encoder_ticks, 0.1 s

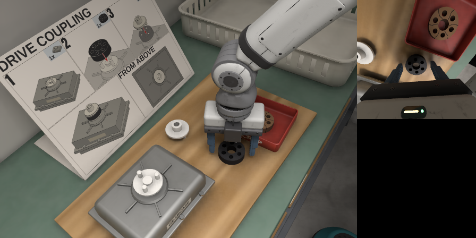R joints -18 21 122 0 37 78, 472 136 873, 1 0 -100, -86 -51 0, 74. Torso joints 435. Camera 253 501 1442, 48 -47 -74, -77 -63 -9
1839,2282,3432,2043,2474,2938,74,435

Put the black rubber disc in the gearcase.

1839,2295,3436,2042,2458,2938,74,436
